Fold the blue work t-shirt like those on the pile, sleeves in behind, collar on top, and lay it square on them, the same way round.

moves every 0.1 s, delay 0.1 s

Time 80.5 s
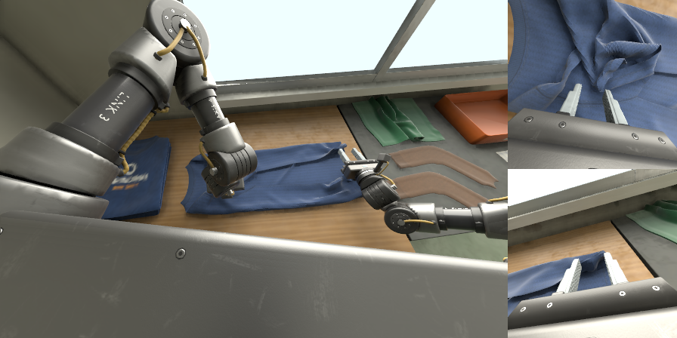C560 R592633351491529595600500509043e647578269 L478642314496596529599500513040e463534336 E506560

R502489487488500499500 L502490485491500499500
R501491490491500499500 L501492489493500499500
R501493493494499499500e508488487 L501494492495500499500
R500497496e505494491 L500497496
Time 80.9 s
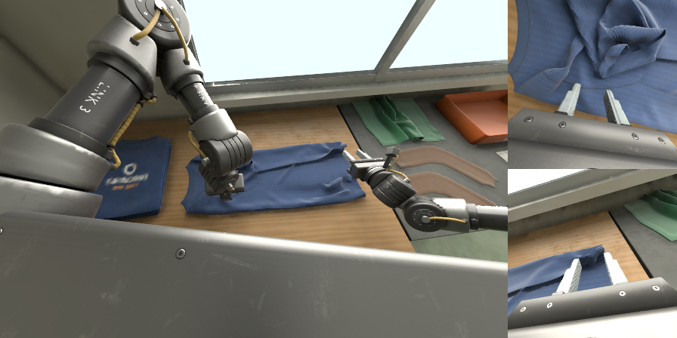C560 R593629346492543590600500509043e652568265 L478638308498598517599500513044e457531338 E506560

R501499498
hold
L500500500
hold
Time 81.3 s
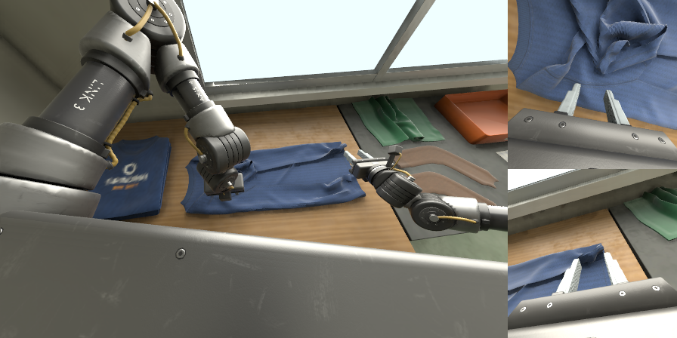C560 R593628345491545589600500510043e653567263 L478637307498599515599500513044e455530338 E506560

hold
hold
R499499501
hold
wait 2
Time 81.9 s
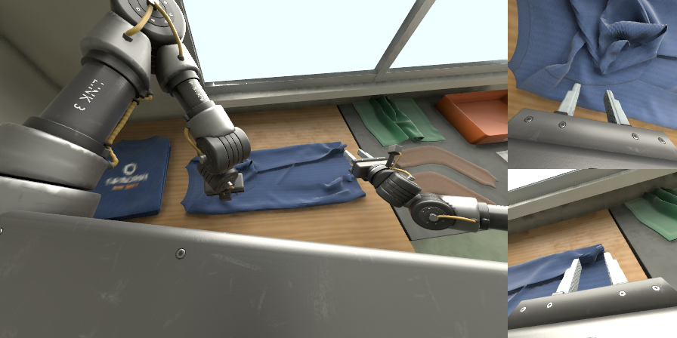C560 R593628346491545589600500510043e653567263 L478637307498599515599500513044e456530338 E506560

R499500502498500500500 L500499502
R499500505496500500497 L500498504
R498500511493500500500 L500496507499500500500e492492500
R497501515491500499500 L501494510
R497500520488500499496 L501492514499500500500
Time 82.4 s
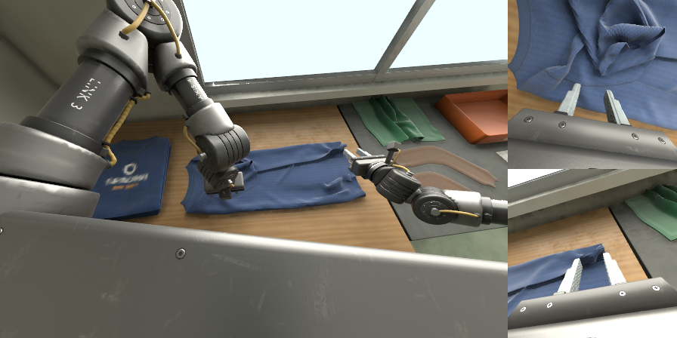C560 R593628347491548588600500510040e653564265 L478636308498599515599500513044e454529338 E506560

R497500522485500499491 L501492516498500500500
R498500525483500498500 L501491519
R498501525482500498497 L501491520498500499500
R499501525481500498500 L501491520
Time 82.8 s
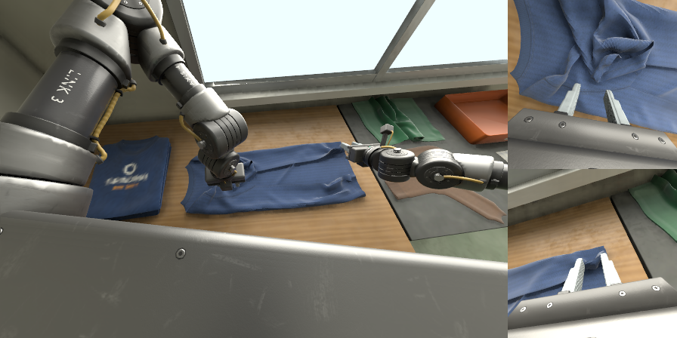C560 R591628356492563577599501510031e650554275 L479633314498599513599500513044e447525338 E506560

R500501524480501498500 L502491520498500500500
R499501522480501497500 L502492519
R498501519481500498496e470476538 L502493518499499500500
R498501514483500498500e473482531 L501495517
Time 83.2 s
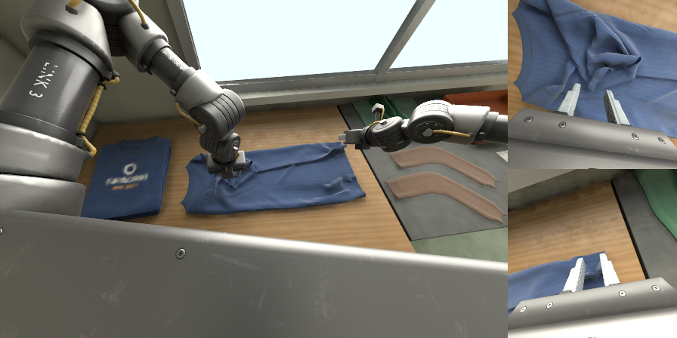C560 R591628365494580560600500510028e641544291 L480630322498599511599500513044e440521338 E506560

R499501510485500498500e477487524 L501496515
R499507505486500498500e479495521 L501498513
R500514504487500499500e479499520 L502499512
R500524502488500499500 L502500511
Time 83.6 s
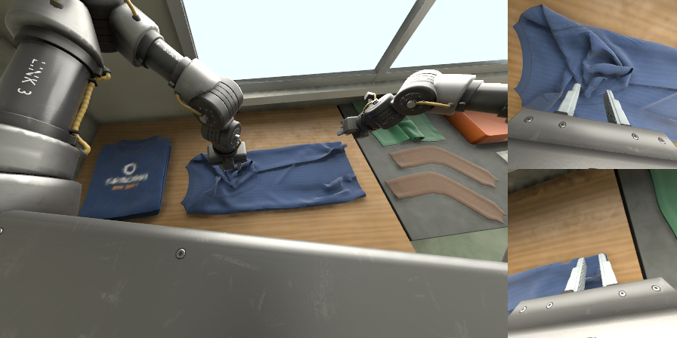C560 R591629370496591542600500510024e632538301 L480628328499599510599500514044e437520338 E506560

R500529502489500499500 L502500510
R499528501490500498500 L502500508
R499523500493500499500 L501500506
R500516497
